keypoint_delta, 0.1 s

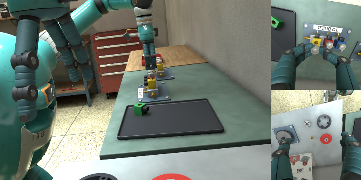R -112 79 313, 0 100 0, 18 0 98, 126, tips 0 -75 146, 12 74 147, -12 74 147. L 31 191 899, 0 100 -1, -5 1 100, 13, tips 0 15 144, 12 -15 145, -12 -16 145. Base. Camera 317, -4 30 95, 99 13 0

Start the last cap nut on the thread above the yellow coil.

R500500500 L499500500500499489500500516t500481491i500516494m500517493 B500500500
